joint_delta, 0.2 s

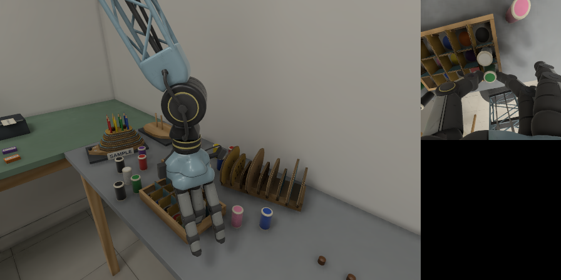R joints -18 45 -31 122 51 28 59, 587 -78 74, -2 0 -100, -39 -92 1, 24, tips 0 -27 176, 30 99 175, 0 21 178, -30 103 174. Torso joints 583. Base. Camera 291 -358 477, 72 53 -45, 60 -80 2

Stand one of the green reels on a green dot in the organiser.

R500500500500500500500486t500501499i500500500m500497499r500502499 B500500500
